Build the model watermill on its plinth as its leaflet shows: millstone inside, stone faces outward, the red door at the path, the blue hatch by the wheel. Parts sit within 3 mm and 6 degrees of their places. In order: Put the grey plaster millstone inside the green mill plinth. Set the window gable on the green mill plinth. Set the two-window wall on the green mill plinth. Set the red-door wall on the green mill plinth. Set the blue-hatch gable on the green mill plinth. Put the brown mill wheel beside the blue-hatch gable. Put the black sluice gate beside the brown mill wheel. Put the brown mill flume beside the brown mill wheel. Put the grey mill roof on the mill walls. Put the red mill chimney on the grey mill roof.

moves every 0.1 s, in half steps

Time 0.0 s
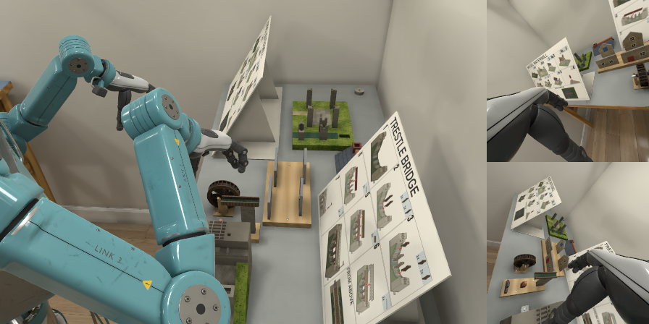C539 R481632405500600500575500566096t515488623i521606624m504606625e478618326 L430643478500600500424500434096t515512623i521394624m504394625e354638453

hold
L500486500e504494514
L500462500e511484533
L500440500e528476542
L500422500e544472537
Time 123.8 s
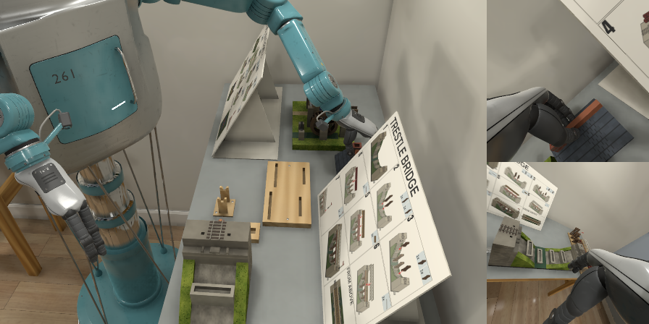C539 R427632374500600500569500428096t515488623i521606624m504606625e348618374 L570677476504600499401504509011t515467625i521440626m505441626e511592532

Lt500495500i500506500m500506500
Lt500498499i500502499m500502499
Lt501491496i499506497m500503497
Lt501483494i499509496m500505496
Lt502480492i499512495m500507496
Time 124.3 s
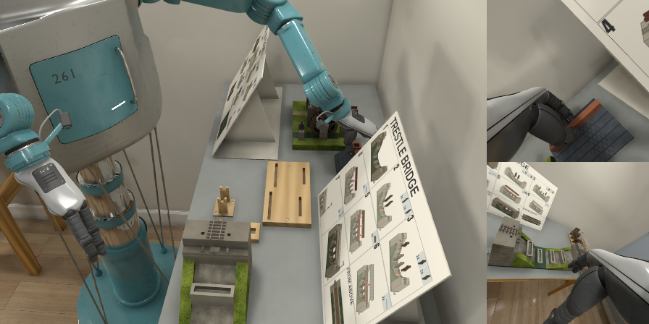C539 R427632374500600500569500428096t515488623i521606624m504606625e348618374 L570677476504600499401504509007t515465624i521443625m504443625e511592532

Lt502481493m500507497
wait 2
L500492500
L500484500
L500476500
L500474500
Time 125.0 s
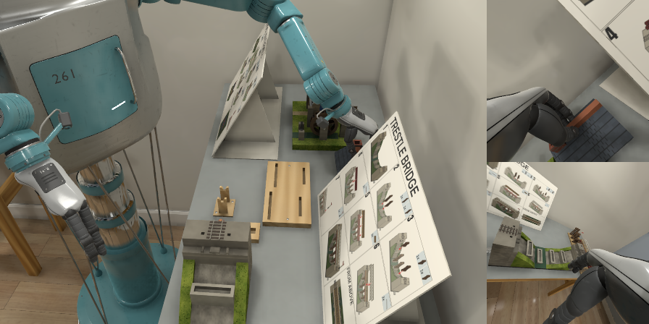C539 R427632374500600500569500428096t515488623i521606624m504606625e348618374 L570675476504600499401504509006t515465624i521443625m504443625e511590533

L500482500
hold
L500498500
hold
hold
L500472502
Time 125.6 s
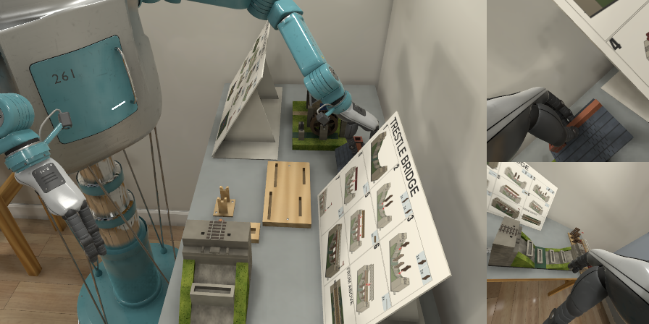C539 R427632374500600500569500428096t515488623i521606624m504606625e348618374 L570672476504600499401504509006t515465624i521443625m504443625e511589534

L498440504
L493410514502500500500
L487394527
L480390547504500500500
L473396563504500500500
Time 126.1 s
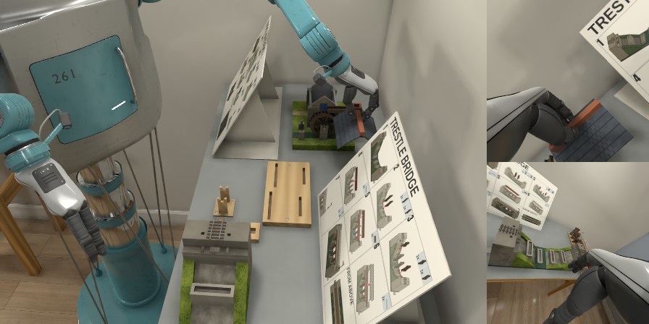C539 R427632374500600500569500428096t515488623i521606624m504606625e348618374 L567647483505600501401505509006t515465624i521443625m504443625e509579546

L465416583504500500500
L460438602504500500500
L461466616504500502500
L463490622504502502500e425462581
L469516623506502502500e427468567
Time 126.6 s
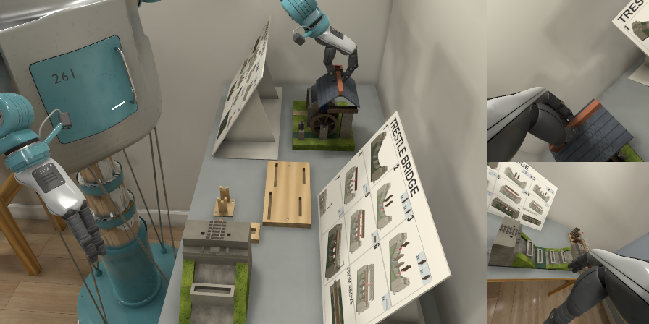C539 R427632374500600500569500428096t515488623i521606624m504606625e348618374 L558636512505600504401505510006t515465624i521443625m504443625e493566568

L477532619
L484542613504500500500
L488544601504500500500t501482493
L491544568
L496540538
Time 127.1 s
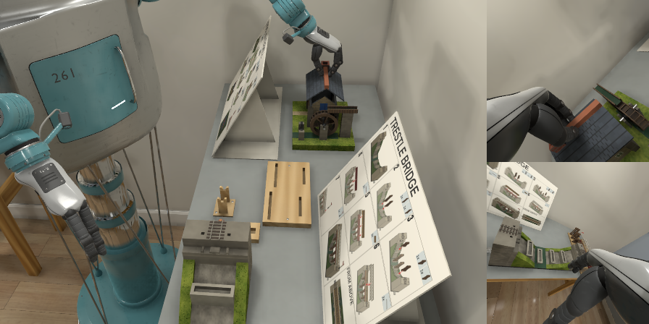C539 R427632374500600500569500428096t515488623i521606624m504606625e347618374 L554647536505600507401504511006t515465624i521443625m504443625e482561577

L499526514
L500510504
hold
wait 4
L500502500
L500506500502498498500
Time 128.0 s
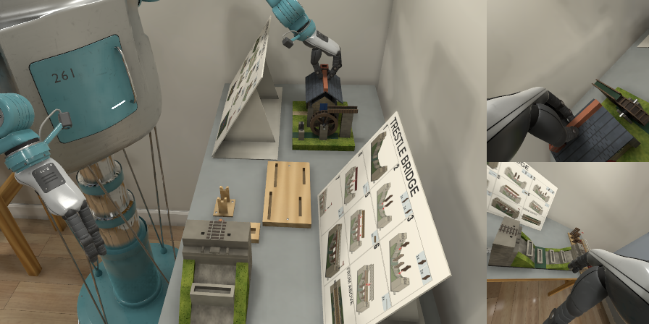C539 R427632374500600500569500428096t515488623i521606624m504606625e347618374 L554649538505600507401504511006t515465624i521443625m504443625e482561577

L500510500
L500510500
L498508498
L498506494
L500504494498500500500
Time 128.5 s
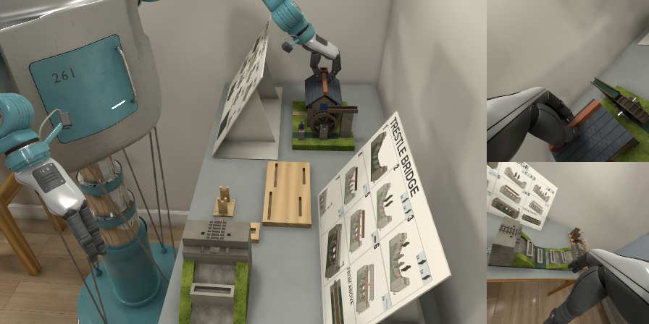C539 R427632374500600500569500428096t515488623i521606624m504606625e347618374 L554652537506600508401505510006t515465624i521443625m504443625e483563576

L500502498494500500500
L500502502492500500500
L500504502490500500500
L500506502492500500500
L500508502494500500500
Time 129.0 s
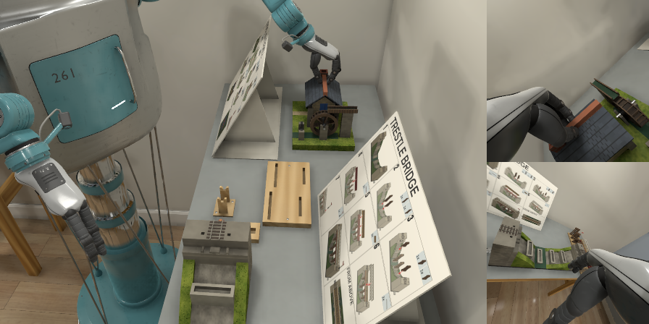C539 R427632374500600500569500428096t515488623i521606624m504606625e347618374 L554653537506600501401505509006t515465624i521443625m504443625e483563577

L500508502496500500500
L500510502
L500512502
L500512502
L500510502
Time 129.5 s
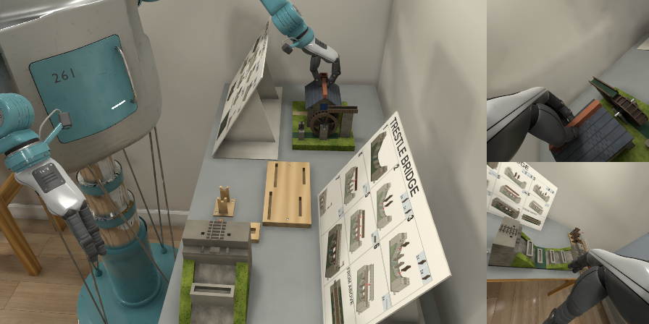C539 R427632374500600500569500428096t515488623i521606624m504606625e347618374 L554656538505600499401505509006t515465624i521443625m504443625e483564576

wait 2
L500502500t501488496i499508497m500504498
Lt500497499i500502499m500501499
Lt500501500i500499500m500499500
Lt500501500i500499500m500499500
Lt500502500i500498500m500498500
Lt500502500i500498500m500497500
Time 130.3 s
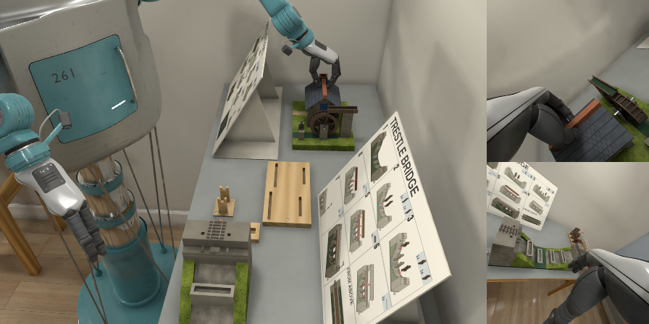C539 R427632374500600500569500428096t515488623i521606624m504606625e347618374 L554657538505600500401505509011t515467624i521441625m504441625e484564576

Lt500503500i500497500m500497500
Lt500502500i500497500m500497500
Lt500501500
hold
Li500499500
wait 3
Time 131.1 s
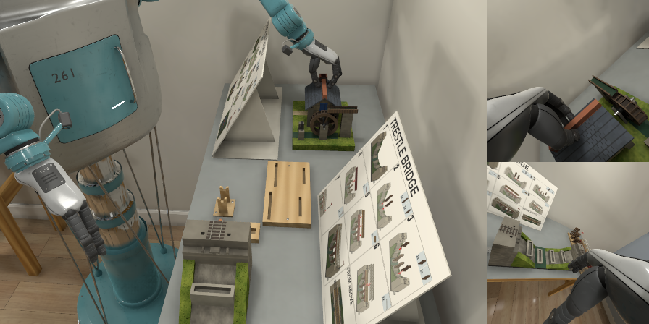C539 R427632374500600500569500428096t515488623i521606624m504606625e347618374 L554657538505600500401505509017t515470624i521437625m504437625e484564576

L500492500
L500472500
L500452502
L500442500
L500448500
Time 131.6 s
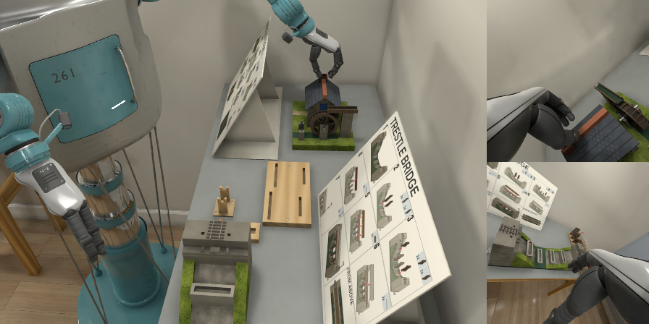C539 R427632374500600500569500428096t515488623i521606624m504606625e347618374 L554646538506600500401506509017t515470624i521437625m504437625e480560578

L500470500
hold
L500500500
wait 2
Lt501502501i500496501m500501499
Lt500513503i499484503m501511490
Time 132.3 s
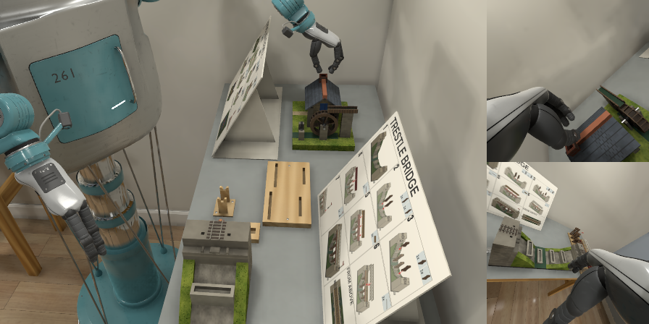C539 R427632374500600500569500428096t515488623i521606624m504606625e347618374 L554644538505600500401505509019t515471625i521435626m504438625e479558578

Lt500528502i497470502m501519473
Lt500535499i495465498m502517459
Lt500531496i495473495m501508462
Lt501518496i497486496m501501480
Lm500501493
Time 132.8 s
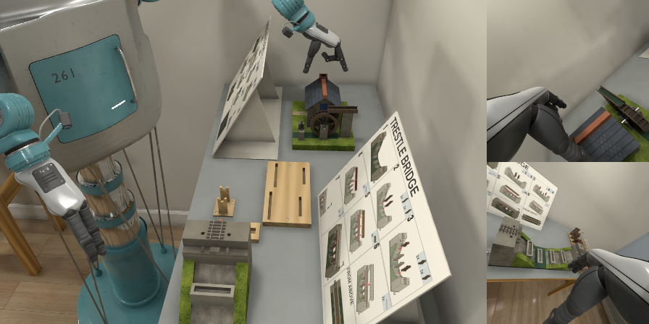C539 R427632374500600500569500428096t515488623i521606624m504606625e347618374 L554644538505600500401505509069t515510623i516395624m506457578e479558578

Lm500499496
hold
hold
L491498482502500500500
L480496459508500500500
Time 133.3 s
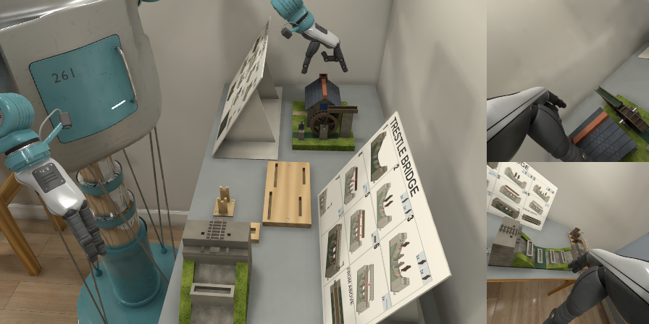C539 R427632374500600500569500428096t515488623i521606624m504606625e347618374 L553644535505600501401505509071t516512623i515395624m506456574e479558578

L467494429512500500500
L456496404512500500500t500496501i500501500
L447498388512500502500t500488502i500506502
L443500382514500501500t500483501i500511501
L441502382514500499500t500486501i500515501
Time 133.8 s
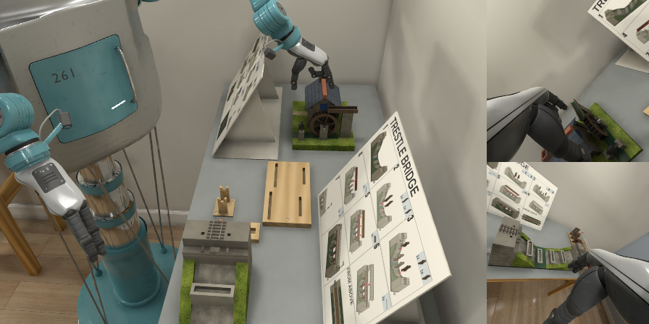C539 R427632374500600500569500428096t515488623i521606624m504606625e348618374 L540643509506599513401504510053t516498625i515404626m506456574e490564571

L439506382512500500500t500489500i500512500
L435510384512500502500t500488500i500510500
L433512387512500502500t500486500i500512500
L431516389510498500500t500488500i500512500e567556371
L432518391508498500500t500490500i500511500e550558360
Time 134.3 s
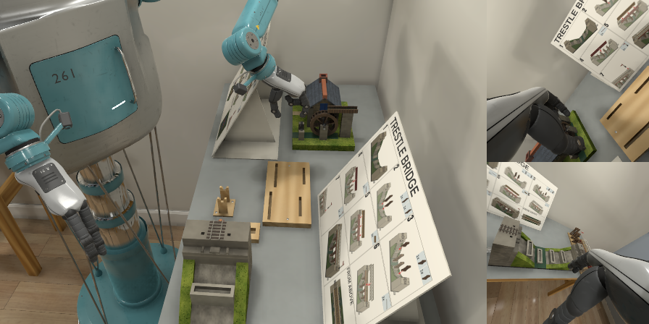C539 R427632374500600500569500428096t515488623i521606624m504606625e348618374 L522646479506597522401504510027t516481625i516422626m506456574e510580544

L432520391508500500500t500492500i500512500e534556357
L426526393508500502500t500502500i500502500e516556353
L424528395508500502500t500496499i500507499m500500499e502544352
L422530395506500502500t500498500i500504500m500501500e492520348
L422530395504502500500t500495500e480494343
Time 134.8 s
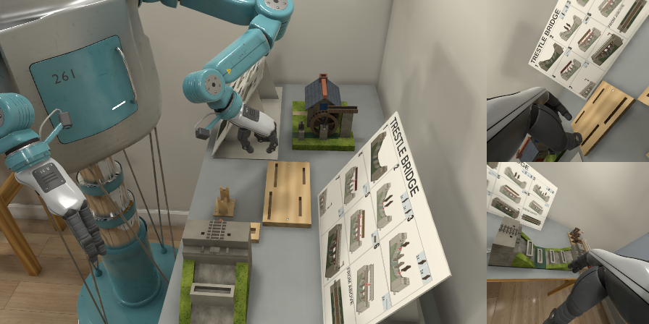C539 R427632374500600500569500428096t515488623i521606624m504606625e348618373 L504653454505596528400502510017t516476624i516432625m506456574e513591504

L422528397504502500500t500499500i500501500e466478343
L424528397506500500500t500491498i500509498m500500498e450472348
L424532399506500502500t500499500i500502500m500499500e432470355
L434546411504500502500t500494499i500506499m500499499e427494387
L447564428t499503501i499496501m500500501e429528423
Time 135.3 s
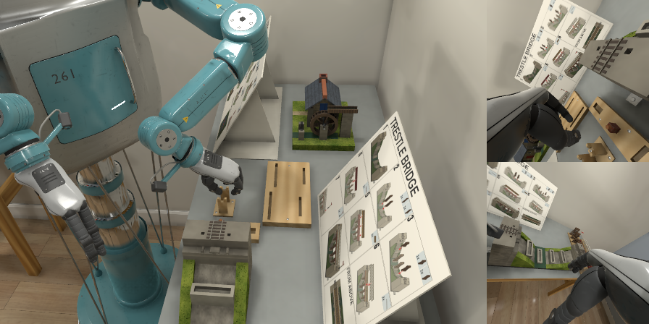C539 R427632373500600500569500428096t515488623i521606624m504606625e348618374 L485662428506594533400503510009t516471624i516437625m506456573e498586467

L466570457500502500500m500500501e444544458
L485562481500502500500e465538481
L496542496t500501500
hold
L500504500
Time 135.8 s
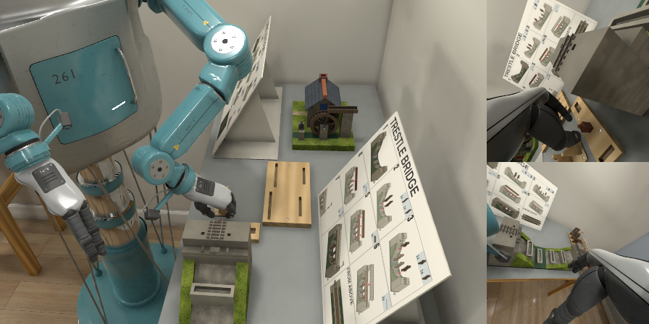C539 R427632374500600500569500428096t515488623i521606624m504606625e348618373 L480675423506594534401502510012t515472624i515434626m506456574e489594461

hold
hold
L502514502
L502528502
L502532502
L500528500t500497500i500504500
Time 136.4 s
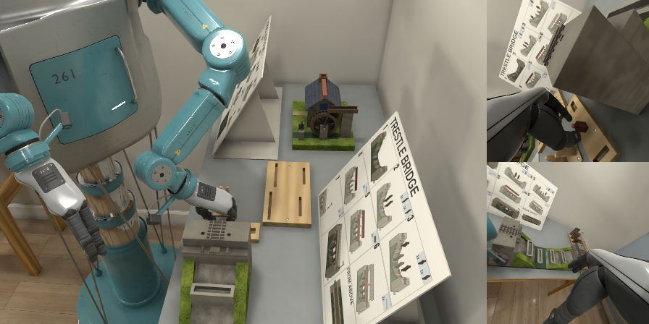C539 R427632374500600500569500428096t515488623i521606624m504606625e348618373 L480679423506594534401502510012t515472624i515434626m506456574e488597461

L500522500t500495500i500506500
L500516500t500495500i501506500
Lt500496500i501507500
Lt500496500i501506500
Lt500501500
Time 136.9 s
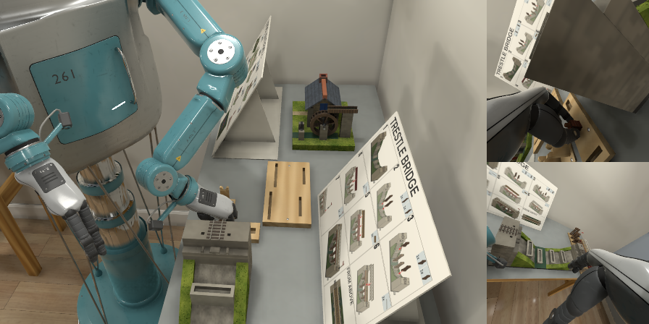C539 R427632374500600500569500428096t515488623i521606624m504606625e348618373 L480683423506594534401502510004t515468625i516441626m506456574e486599461

Lt501495498i501506497m500500499
Lt501488496i502511495m500500497
Lt501482494i502514494
Lt501484495m500500497
Lm500500497
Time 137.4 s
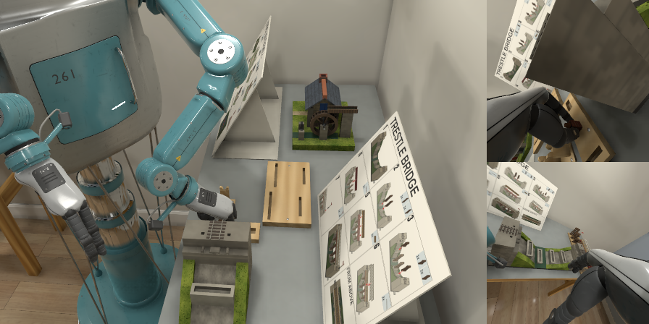C539 R427632374500600500569500428096t515488623i521606624m504606625e348618373 L480683423506594534401502510002t515466624i516443625m506456572e487599461

Lt502485495m500500497
Lm500500497
hold
L500496500m500500497
L500486500
L500474500
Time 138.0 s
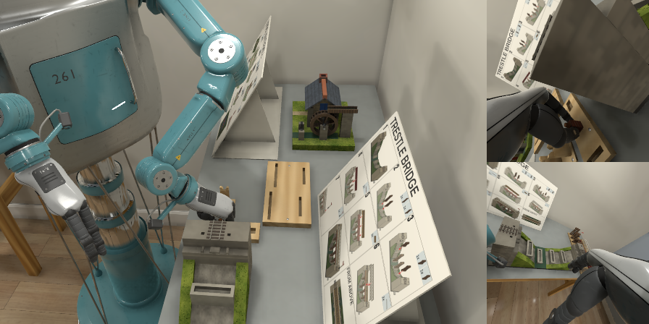C539 R427632374500600500569500428096t515488623i521606624m504606625e348618373 L480681423506594533401502510002t515466624i516443625m506456567e487599461

L500464500m500500497
L500468500
hold
Lm500499498
hold
hold
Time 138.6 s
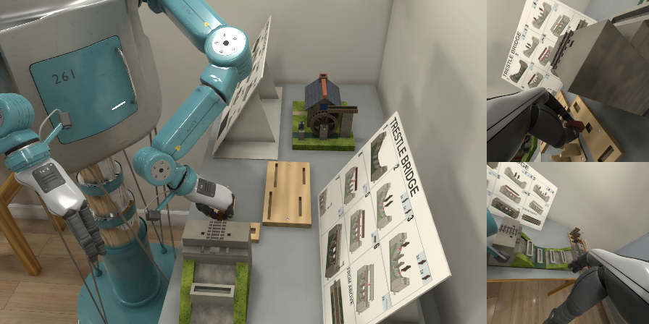C539 R427632374500600500569500428096t515488623i521606624m504606625e348618373 L480676423506594533401502510002t515466624i516443625m506455563e489596461

L506476508e514478503
L519452519
L544448544
L565460569
L579466585e571458583
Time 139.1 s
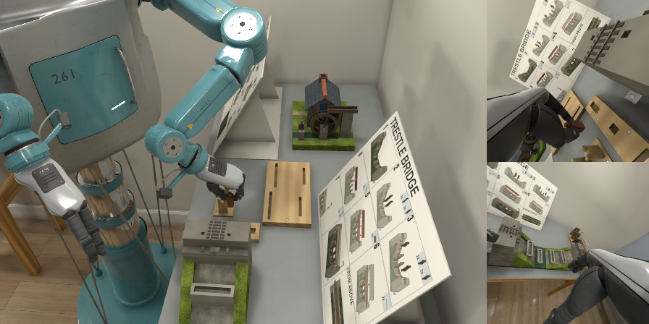C539 R427632374500600500569500428096t515488623i521606624m504606625e348618374 L489666431506594533401503510002t515466624i516443625m506455562e500588470

L584468589e566454591
L584470591e558456600
L584470593500498500500e548458606
L582470595e539460613
L578472597e527462617
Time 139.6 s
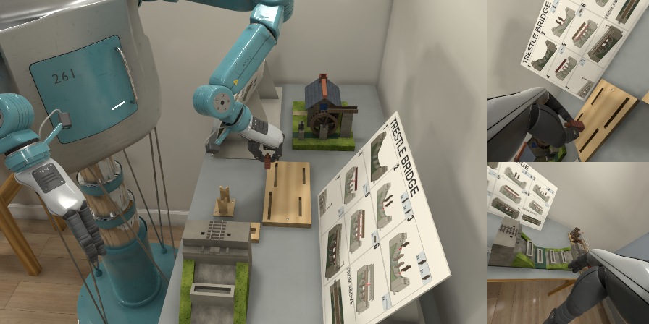C539 R427632374500600500569500428096t515488623i521606624m504606625e348618374 L511658455505594532400502510002t515466624i516443625m506455562e515576497

L574472599e515466622
L572472601e503472630
L568474603500498500500e490488639
L566476605e474500641
L562476608e459504638
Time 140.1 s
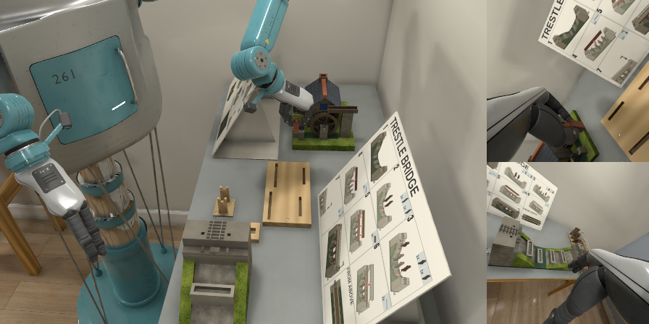C539 R427632374500600500569500428096t515488623i521606624m504606625e348618373 L530651482505595532400502509002t515466624i516443625m506455562e515571533

L559478612502498498500
L555478614
L553478616500498498500
L547482618500498500500
L541482620500498500500
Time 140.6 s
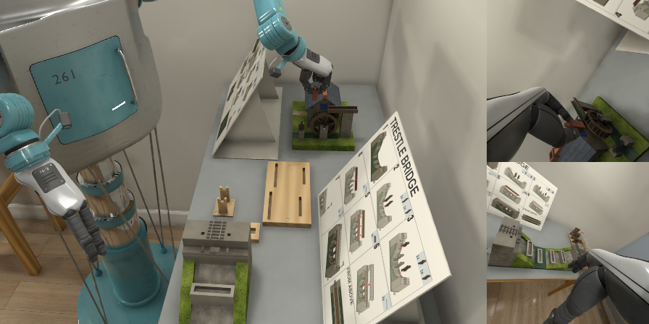C539 R427632374500600500569500428096t515488623i521606624m504606625e348618373 L545645512505594533400502508002t515466624i516443625m506455562e498572564

L537484621
L535486621
L531488615
L526492601500498498500e441504532
L519508571
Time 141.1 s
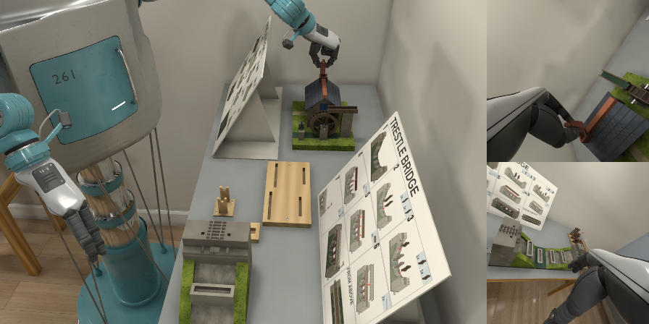C539 R427632374500600500569500428096t515488623i521606624m504606625e348618373 L554642543505594532400503507002t515466624i516443625m506455562e479573579

L512526540
L505522516
hold
L500500500500500500500
hold
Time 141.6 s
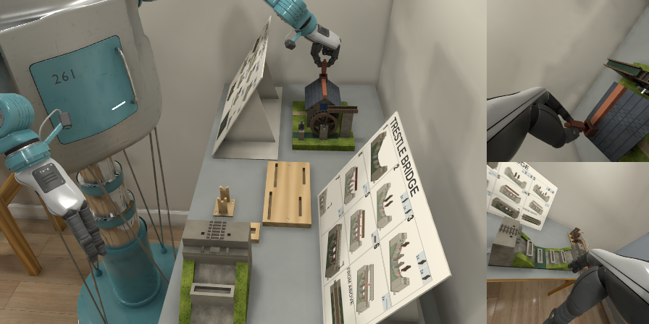C539 R427632374500600500569500428096t515488623i521606624m504606625e348618373 L555645548505595532400503506002t515466624i516443625m506455562e478573580

hold
hold
L500500500
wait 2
L500502500
L500504500498500500500
L500506500
L498508500
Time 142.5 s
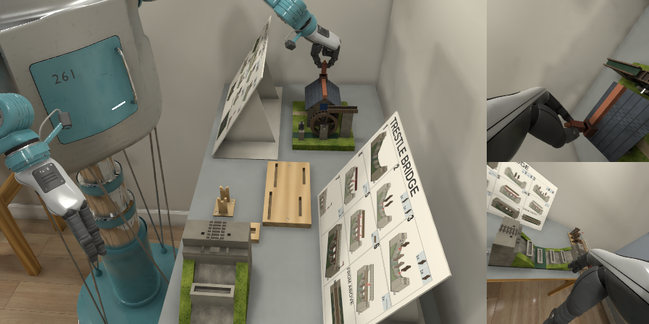C539 R427632374500600500569500428096t515488623i521606624m504606625e348618373 L555646548505595532400503506002t515466624i516443625m506455562e478573580

L500510498
L500510500
L500510500
L500510500
L500510500
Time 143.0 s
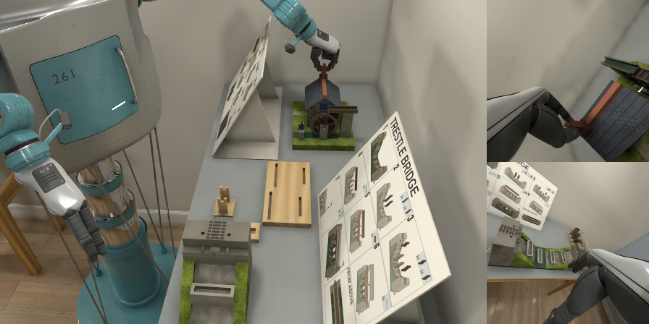C539 R427632374500600500569500428096t515488623i521606624m504606625e348618373 L555649548505595532400503506002t515466624i516443625m506455562e479573579

L500512500
hold
L500504500
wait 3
Lt501492498i501507498
Lt501500500i500501500
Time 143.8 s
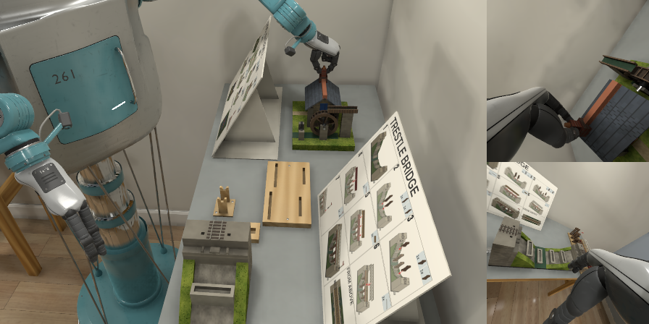C539 R427632374500600500569500428096t515488623i521606624m504606625e348618373 L555651548505595532400503506002t515466624i516443625m506455562e479573579

Lt500501500i500499500
Lt500502500i500499500
L500500500t500502500i500498500
hold
hold
Li499497500m500500502
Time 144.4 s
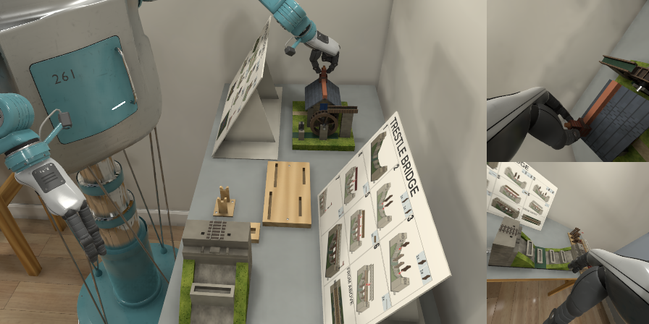C539 R427632374500600500569500428096t515488623i521606624m504606625e348618373 L555651548505595532400503506007t515469624i516440626m506455562e479573579

Lm500503504
Lm500501505
Lm500502505
Lm500500507
Lm500500505
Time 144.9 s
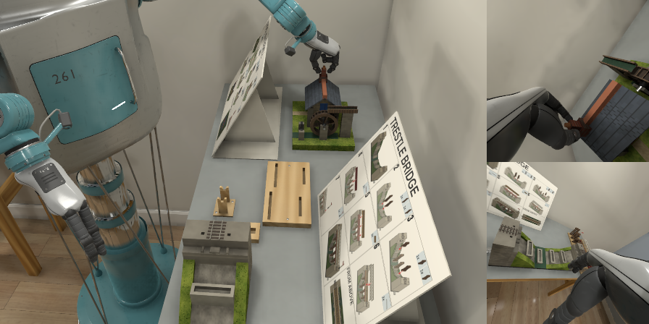C539 R427632374500600500569500428096t515488623i521606624m504606625e348618373 L555651548505595532400503506007t515469624i515437626m507457571e479573579

Lm500499504
L500488500
L500466500m500500502
L498444494
L493426484e480500511
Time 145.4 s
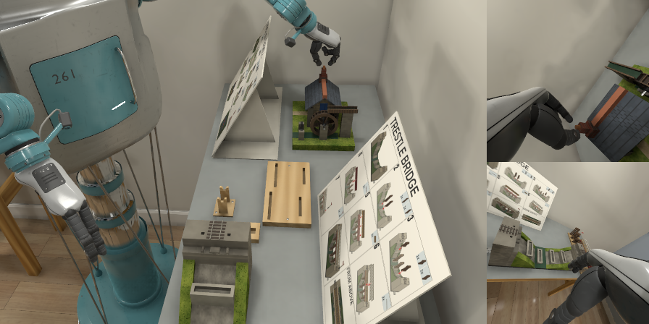C539 R427632374500600500569500428096t515488623i521606624m504606625e348618373 L555642547505595531400503506008t515470624i515437626m507457574e477572580

L485420467
L478420447
L473428435
L475434433500500500500
L478446441
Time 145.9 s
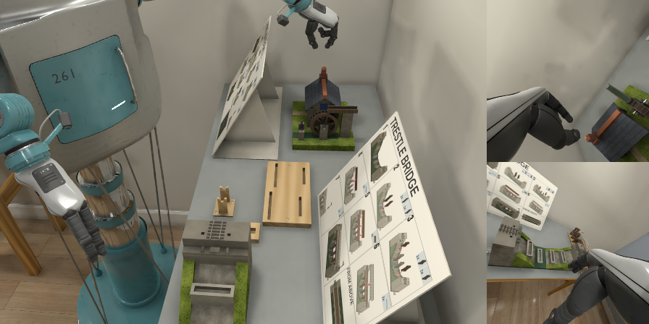C539 R427632374500600500569500428096t515488623i521606624m504606625e348618374 L549622533505595531400503507008t515470624i515437626m507457574e478572579

L480460455
L487474471
L495488486
L500498496
hold
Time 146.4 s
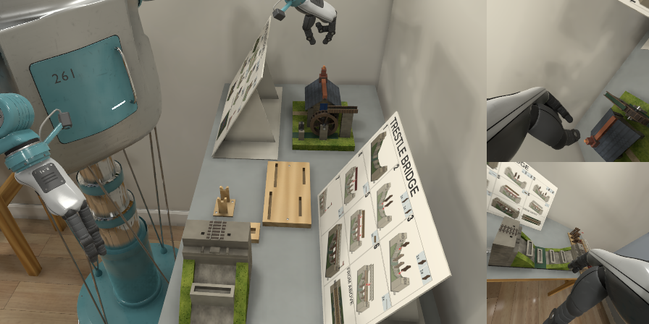C539 R427632374500600500569500428096t515488623i521606624m504606625e348618374 L546618527505595531400503507008t515470624i515437626m507457574e482571577

hold
hold
hold
hold
hold
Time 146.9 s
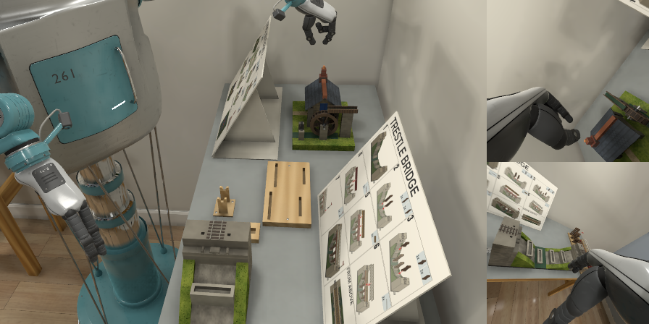C539 R427632374500600500569500428096t515488623i521606624m504606625e348618374 L546618527505595531400503506008t515470624i515437626m507457574e482571577

hold
hold
hold
hold
hold
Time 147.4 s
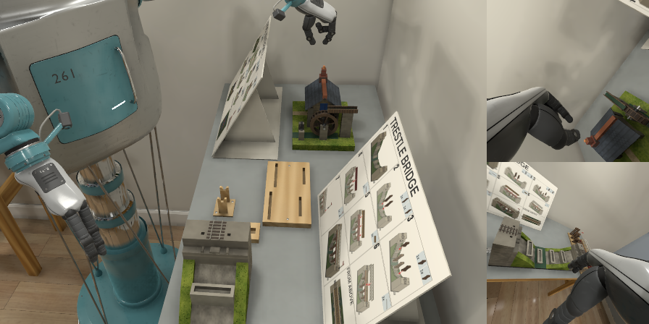C539 R427632374500600500569500428096t515488623i521606624m504606625e348618374 L546618527505595531400503506008t515470624i515437626m507457574e482571577

done
